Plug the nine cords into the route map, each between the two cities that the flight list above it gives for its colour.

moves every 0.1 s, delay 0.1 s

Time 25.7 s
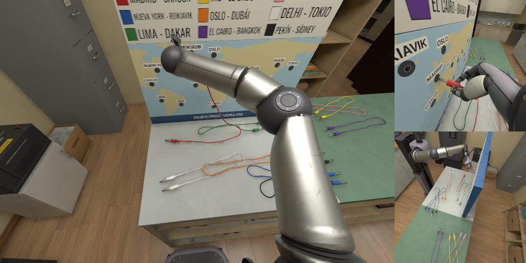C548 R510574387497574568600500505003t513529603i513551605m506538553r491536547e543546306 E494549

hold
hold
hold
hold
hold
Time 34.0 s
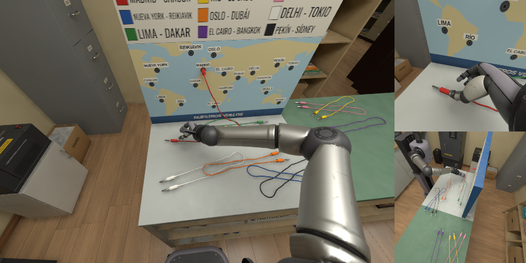C548 R485629361432573506508500600015t512520604i512559605m506536562r492534555e574570302 E494549

hold
R499501499
hold
hold
R492502502
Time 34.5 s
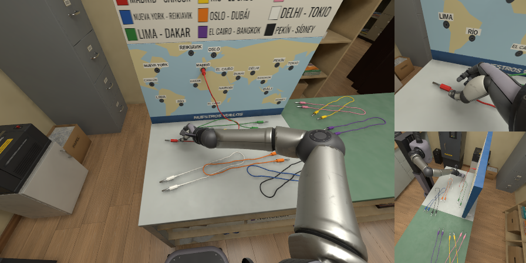C548 R484632361432573505507500600015t512520604i512559605m506536562r492534555e574572303 E494549

R486506505500499501500
R481511506
R481515506
R485518504
R490520503t501501500
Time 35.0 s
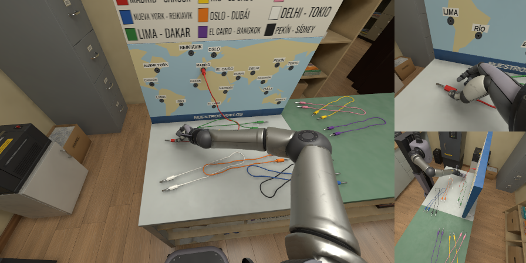C548 R479635363431572505506500600015t512520604i512559605m506536562r492534555e569575305 E494549

R495519501t501505499i501495499
R497517500t500502500i500498500
R498511499t501505499i501495499
Rt501510498i501491498m500500498r500500497
Rt500499500i500501500m499500500r500499500
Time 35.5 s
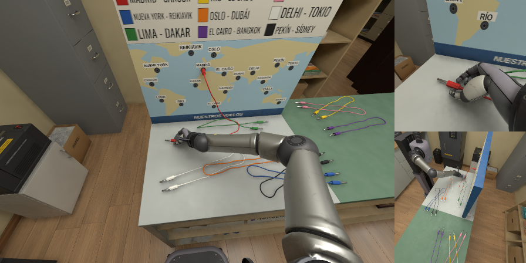C548 R477642364431572505506500600009t513524604i513555605m506536562r492534555e566580306 E494549

Rt499500501i499500501r500500501
Rt499499500r500500501
Rt500507498i501493498m500500498r500501499
Rt501514496i502486495r500500497
Ri502486495m501500497
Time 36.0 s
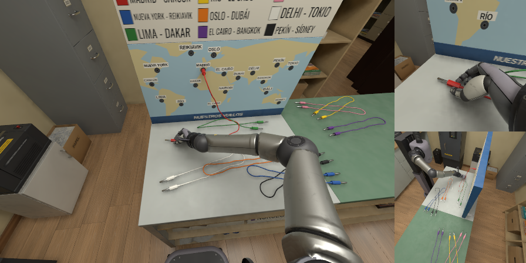C548 R477642364431572505506500600004t513528603i513552604m505536561r492534554e566581306 E494549

Rt500508498i501493498m500500497r500500498
Rt500509497i502491497r500500498
Rt499507498i501493498m500500497r500500498
Rt499509497i501491497r500500498
Rt500510497i501489497m500500497r500500498
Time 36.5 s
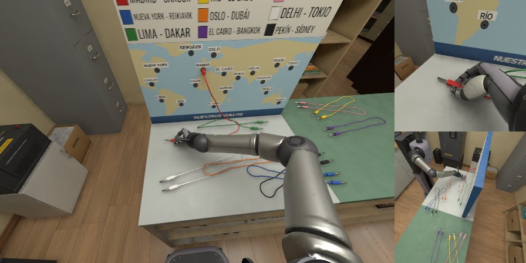C548 R477642364431572505506500600003t514529603i513552604m505536557r492534551e566581306 E494549

Rt500512496i502488496r500501498
R500499500m500500498r500501498
R499494500t500513496i502487496m500501498r500501498
R499487499
R499474497t500508498i501492498r500501499
R500463492499500501500t501504499i501495499e508471499
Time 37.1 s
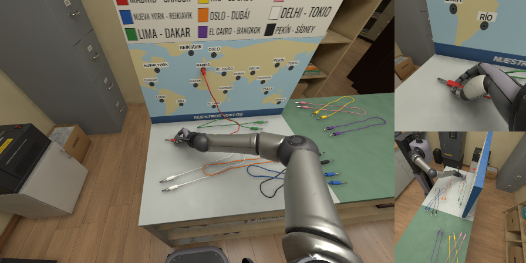C548 R477641364431572505506500600003t513529604i513551605m505537553r492535548e566580305 E494549

R501453483493501507500
R503448475487501514500m500500501
R503448474480502520500t501506498i501494498
R502450477476502524500t501507498i501492498
R499453483473503525500t501509497i501491497m500501500
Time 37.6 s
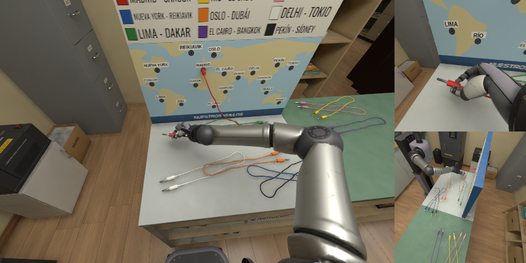C548 R478624358423564498507511599004t513528604i513552605m505537553r492536547e573569303 E494549

R496458488472504525500t501510496i501490496m500501499
R495463495474505523500t501512496i502488496
R494468498476506520500t500507498i501493498
R493472501477508519500t501504499i501496499
R491474501475509519500m500499501
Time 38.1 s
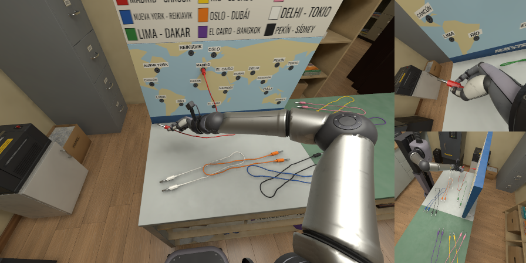C548 R477607353407533485503547588003t513529604i513551605m505538553r492536547e575556300 E494549

R490475502472510520500t501505499
R488476503471511520500i501494498r500500501
R487478505471513520500
R485481505471514520500t501507498i501493498
R484483507471515520500t501506498i500495498
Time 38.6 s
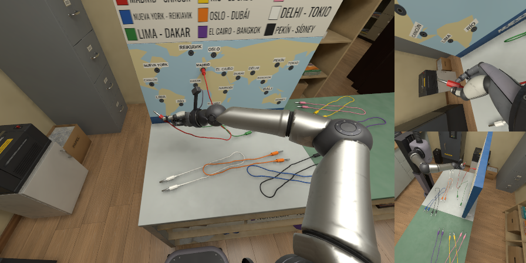C548 R473597355400503492497576565004t513528604i514551605m505537554r492536548e576561300 E494549

R484485508471515520500t500506498i500494498
R483486509472516520500
R483487511473517520500t500505499
R483488513473517520500t501506498i501493498
R483490514473517520500t501508498i501492498
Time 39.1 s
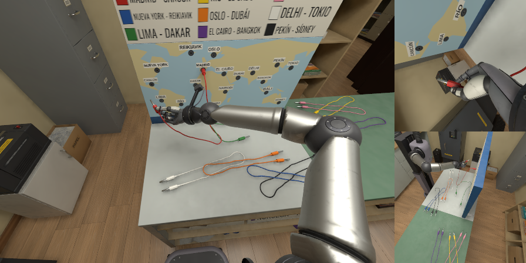C548 R467590359404478517484593534004t513528604i513552605m505537554r492536548e572560302 E494549

R483492516473517520500t501510497i502490497r500500499
R484494519474518521500t501508498i501492498m500501499
R484495522475517521500t501507498i501493498
R486497523478515519500t501505499i501494499
R488498525482512515500t501506498i501493498
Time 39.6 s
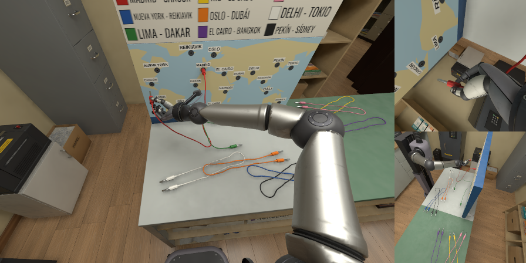C548 R461587367420464549462592506004t513529604i513552605m505538553r492536547e564559305 E494549

R491500525489508510500m500499501
R494501522r500500501
R496501515
R498500507500501500500
hold
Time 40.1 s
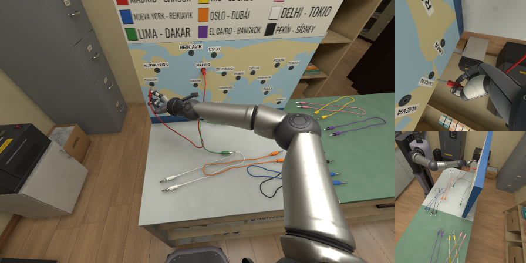C548 R458587377432463563450586496003t513528604i513551605m505537553r492536548e558564308 E494549

hold
hold
R499499502498499500500
R499499504497499500500
R499500506496498500500
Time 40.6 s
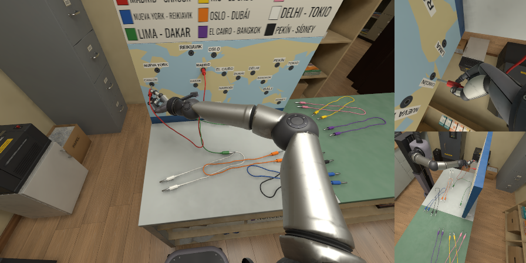C548 R458587378432463563450587496003t513528604i513551605m505537554r492536548e558564308 E494549

R499500506
R499500507
R499499507
R499499506
R499499505
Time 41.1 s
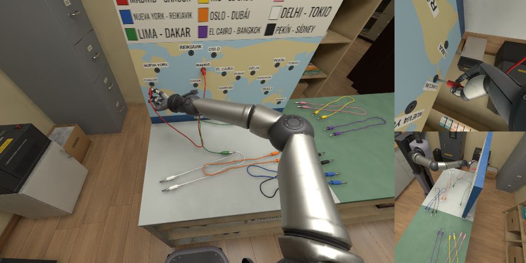C548 R458587381431466563450586492003t513528604i513551605m505537554r492536548e556566309 E494549

R499499504
R499499503
R499499502
hold
hold
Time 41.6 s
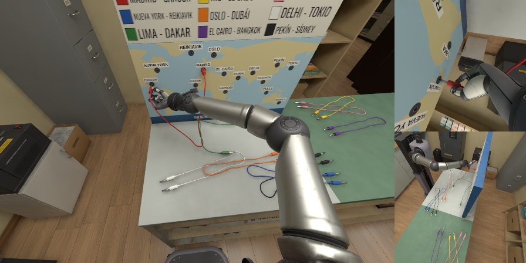C548 R458587383430466563450586492003t513528604i513551605m505537554r492536548e555567309 E494549

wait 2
R499499501t500508498i501492498
R499499503t501513496i502487495
Rt501514496i502486495r500500499
R499498502m500501500
R500498504m500501499
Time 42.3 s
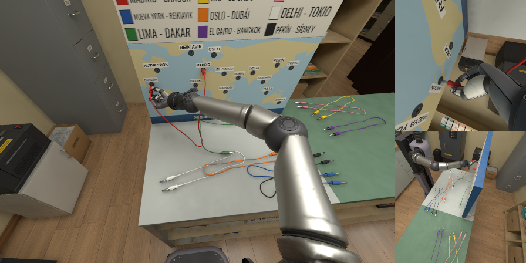C548 R458587384430466563450586492003t512529604i513551605m505537554r492536548e554568309 E494549

R501498508
R501498512t502515494i503484494
R501497515t503518493i503481493
R502498516t504521491i504478491
R502498516500501500500t504523490i505475489
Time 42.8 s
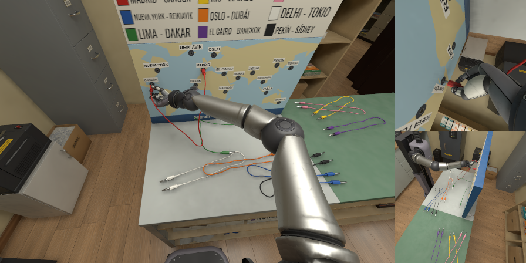C548 R458587387430466563450586492002t511530604i513552605m506538553r492536547e553569310 E494549

R503497518t505526488i506472486
R503496520t506528486i506469484
R503496519
hold
R503497511t509526487
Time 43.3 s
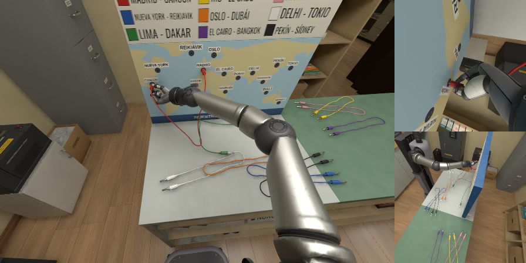C548 R458586391429466562451587491001t508532603i513553606m506538553r492536547e550571311 E494549

hold
hold
hold
R502498504
R501498499
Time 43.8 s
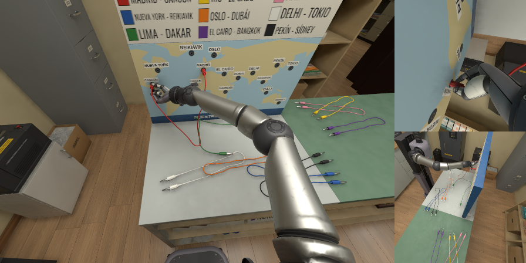C548 R458586392429467562451587491000t508532603i513553606m506538553r492536547e549571311 E494549

R500499497
R500499496t506520491i504475489
R500499496t501507498i501491498
Rt499500500i499501500
Rt499499500i499502500
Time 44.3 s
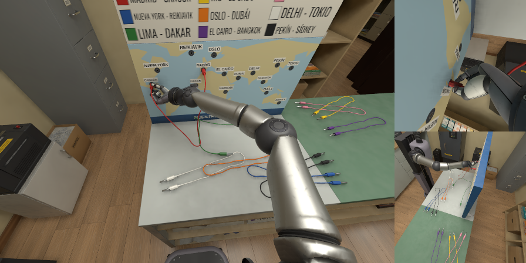C548 R458586390430466563450586492002t510531603i514553606m506538553r492536547e550570310 E494549

Rt499498499i499503499
Rt500496499i500504499
Rt502493500i500504499m500499504r500499504
Rt503493501i500502500m500498506
R499500499i500499500m500499507r500499504
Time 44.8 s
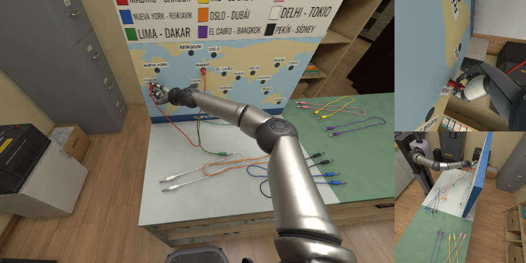C548 R458586390431466563450586492009t509527603i513558605m506538553r492536548e550570310 E494549

Rt502498501m500500505r500499504
Rm500500504r500499504
Rm500500502
Rt501500500m500500502r500500502
hold
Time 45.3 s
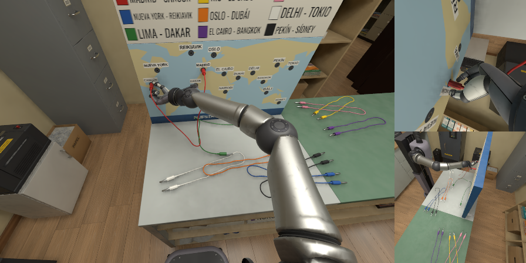C548 R458586390431466563450586492012t512522604i513557605m506536562r492534555e550570310 E494549

hold
R503501495t500498500i500501500
R508503489
R515506479
R520509468501499499500
R521513454505492494500
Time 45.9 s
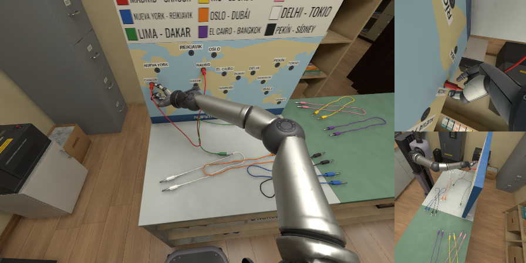C548 R460588386431466563450586492015t512520604i513558605m506536563r492534555e554569309 E494549

R518517443509483488500
R513519435514476482500
R508521432517472478500
R505522433519470476500e523488489
R504522437520470475500e515483491
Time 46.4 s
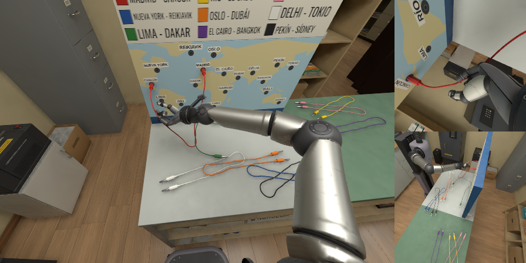C548 R466595363412473540469595496015t512520604i513558605m506536563r492534555e569566305 E494549

R506521444520471473500e510479492
R508520451520472472500e502473494
R511517459519473470500e499470494
R513516465518473469500e494468495
R516514472517474468500
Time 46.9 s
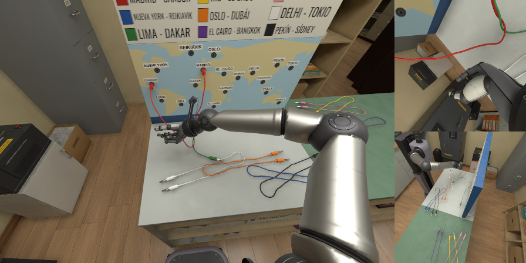C548 R469604341400504499504598517015t512520604i513558605m506536563r492534555e573558301 E494549

R519513479516474468500
R521512485515475467500
R523511489515475467500
R525511493514475466500
R526510497514475466500e477477498
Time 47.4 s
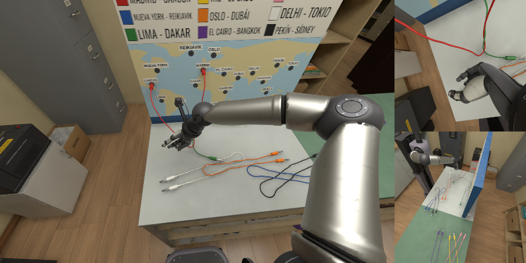C548 R477611333417548472533583544015t512520604i513558605m506536563r492534555e568546300 E494549

R527509500513476466500e475480498
R528509502512476466500e473482499
R529509505512475465500e471483499
R529509507511475465500e470485499
R529510508511475465500
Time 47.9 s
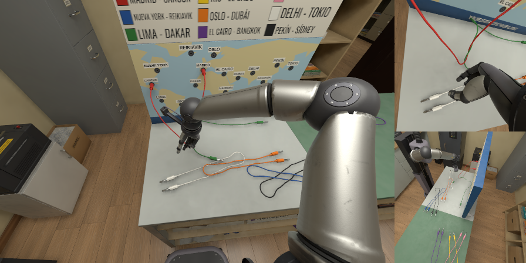C548 R490617334460583462546554570015t512520604i513558605m506536563r492534555e559538299 E494549

R530510509510475466500
R530511510510474466500
R530511511509473466500
R530512511509473466500e470497500
R530513511509473466500
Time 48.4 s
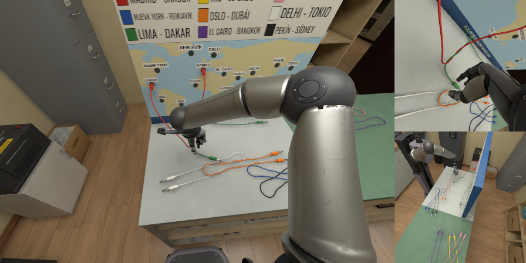C548 R504622338515594470535524591015t512520604i513558605m506536563r492534555e546533299 E494549

R529514511509473467500
R527515510509473468500
R523515508508474471500
R519515506507477474500e474508501
R517516505504483481500
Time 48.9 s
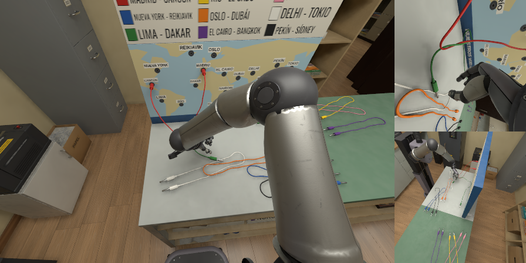C548 R516627343560580494506503600015t512520604i513558605m506536563r492534555e534533298 E494549

R514516504503489487500
R510512503
hold
R502503500500499499500
hold
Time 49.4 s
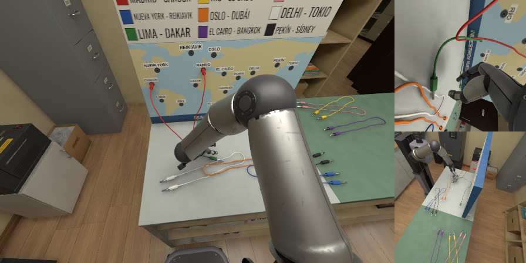C548 R521632345571570505493500600015t512520604i513558605m506536563r492534555e529537300 E494549

hold
hold
R494492499500504499500
R488485498500508497500
R476478497500514496500
R468478495500518496500
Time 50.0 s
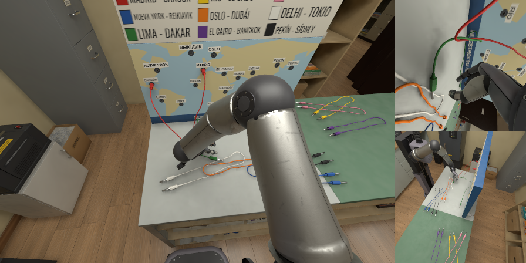C548 R520630345572569503496500600015t512520604i513558605m506536563r492534555e528537299 E494549

R469491493500518499500
R477507493500516502500
R488518494500511503500
R496520497e496517507
R500514498
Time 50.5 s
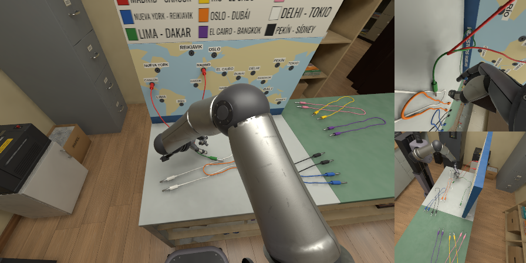C548 R511628342572568487518500598015t512520604i513558605m506536563r492534555e520541300 E494549

hold
hold
R500501499
hold
R500500499
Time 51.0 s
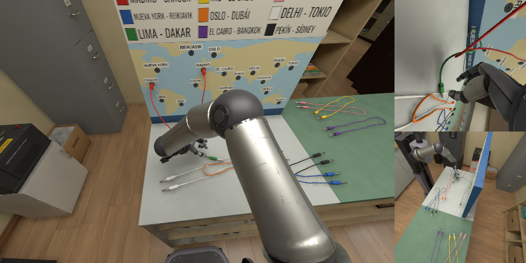C548 R511632342571569486520500598015t512520604i513558605m506536563r492534555e520544301 E494549

R501500499
R507502498
R513505496500499501500
R517510496
R518515496501499501500
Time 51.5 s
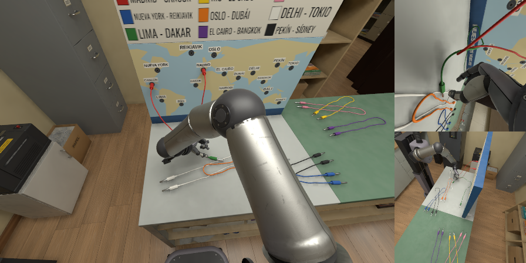C548 R513633342571569486519500598015t512520604i513558605m506536563r492534555e521544301 E494549

R514518497
R509521497
R505519498t501505499i500496499m500500499
R502516498t500502500i499498500m499500500
R500511499t500505499i500496499m500500499e501509504
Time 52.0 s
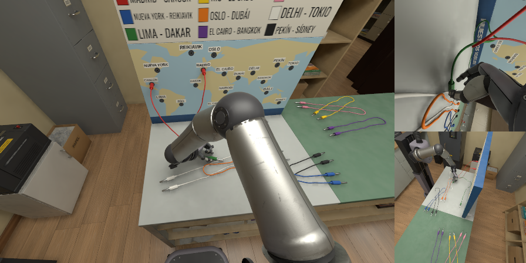C548 R518640341570570487519500598012t513522604i513557605m506536562r492534555e521546302 E494549

Rt501510498i501491498m500500498r500500497
Rt500501500i500498500m500501500r500499500
Rt501504499i501496499m500500499r500500499
R500500499t501508498i501492498m500500497r500500498
Rt502511497i502489497m500500497
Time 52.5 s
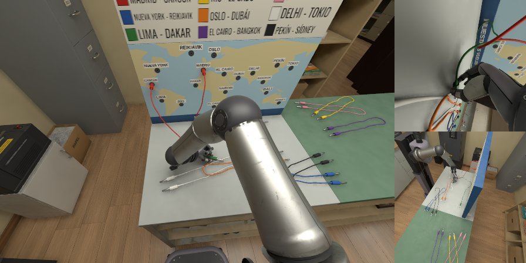C548 R518642341570570487519499598005t513527603i513552604m505537561r492534554e521549304 E494549

Rt502511497i502489497m500500497
Rt502512496i502489496m500500497r500500498
Ri502488496r500500498
Rm500500497r500500498
Rr500500498
hold
R500500499m500501498r500501498
R500495499
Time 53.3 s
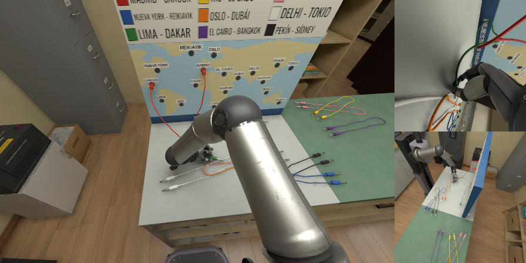C548 R518642341570570487519499598003t513529603i514551604m505537555r492534549e521549304 E494549

R500488499
R499474499t501509498i501489497r500501499
R496463497500498499500t500505499i500494498
R487457493500489497500t500503500i500496499
R477457487500479495500m500500501e497465480
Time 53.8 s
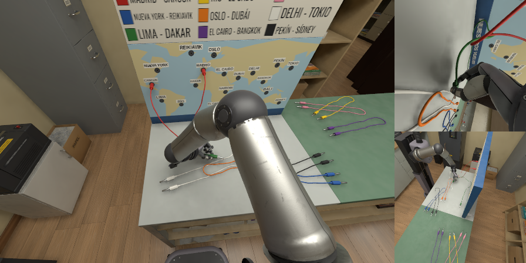C548 R518636340570570487518500598004t513528604i513551605m505538553r492535547e522544302 E494549

R468460483500471494500t501505499e493466476
R463462480500467493500t501507498i501495499r500500501e492467474
R459464479499465492500e492470474
R457465479498464491500
R456466480497464492500
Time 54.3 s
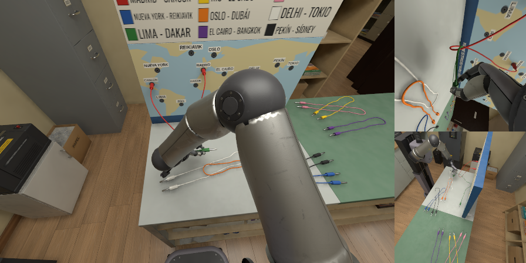C548 R506621336575564514482500598004t513528604i513551605m506538554r492536548e520530293 E494549

R456467481496464492500
R455468482495464493500
R456469484495464494500e514480483
R457471488494464496500
R458473491493464498500i501492498
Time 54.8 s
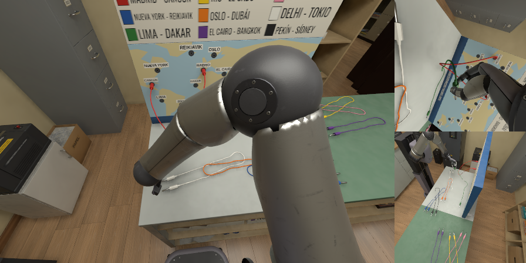C548 R489608330567558546438509578004t513528604i514552605m506538554r492536548e521520284 E494549

R461475497493464501500t501507498i501491497r500500499
R464478503492465504500t501509497i501489496
R469483512493465508500t501511497i501488496m500500499
R474489521493466512500t501513496i502487495
R481497534495468517500t501514496i502486495r500501500
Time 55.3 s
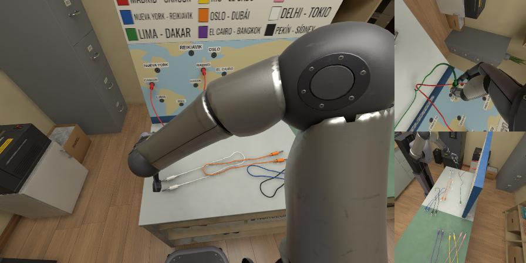C548 R472599330538564566409513539004t513528604i513550605m506538553r492536547e533517283 E494549

R488504546497470520500t502514495
R495511558499473522500
R500517566500476521500t502514495e557580547
R504521572501479518500e544584540
R505522574502483515500
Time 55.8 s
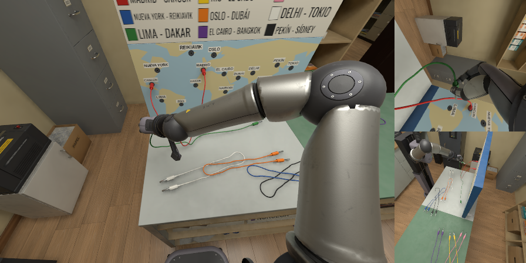C548 R464599347492571570401490499003t513529604i513550605m506538553r492537547e553533298 E494549

R504520569503488511500
R501517560502493508500
R499512547e478521511
R498508535501499503500e477510507
R498503521e483504504
